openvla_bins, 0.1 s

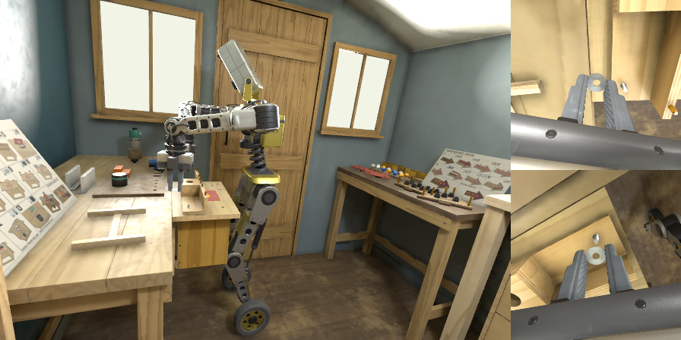R -314 -2 1103, -9 97 24, -7 -25 97, 22. L -277 60 852, -10 96 25, 99 8 8, 21. Base. Camera 1251, 10 -96 -25

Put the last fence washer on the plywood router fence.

128 128 128 128 128 128 0 139 131 125 127 128 128 0 128 128 128
